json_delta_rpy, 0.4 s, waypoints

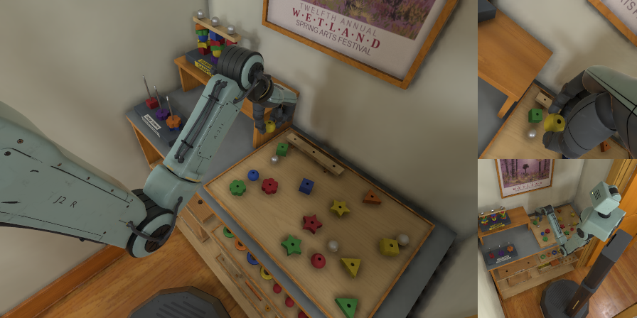R 584 -149 187, 0 -1 -100, 90 -43 0, 27, tips 20 32 149, 31 78 150, 8 79 150, -13 50 72. Base. Camera 55 -283 678, 59 25 -76, 39 -92 0

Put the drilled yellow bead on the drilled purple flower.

{"arm": {"position": {"x": 10.9, "y": 100.7, "z": 13.8}, "rotation": {"roll": 0.4, "pitch": -0.3, "yaw": 0.2}, "grip": 0.11, "thumb": {"thumb_x": 0.0, "thumb_y": 2.4, "thumb_z": -0.5}, "index": {"index_x": 0.0, "index_y": -1.5, "index_z": -0.6}, "middle": {"middle_x": 0.0, "middle_y": -1.5, "middle_z": -0.5}, "ring": {"ring_x": 0.0, "ring_y": 0.1, "ring_z": 0.9}}, "base": {"forward": 0.2, "left": 0.0, "turn_left": 0.0}}
